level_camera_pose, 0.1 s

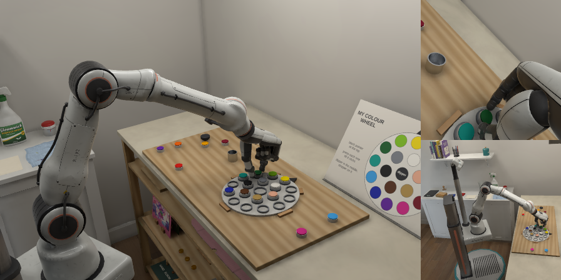R 107 755 1293, 1 100 0, 70 0 71, 15, tips 21 41 176, 22 91 177, 9 64 89, -14 61 80, -31 59 73. Base. Camera 805, -3 44 90, 100 7 0
R527689573501600500570500571015t500500500i500500500m500500500r500500500l500500500 B500500500

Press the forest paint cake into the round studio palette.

R526684574501600500570500571016t500498500i500501500m500499501r499500500l501499501
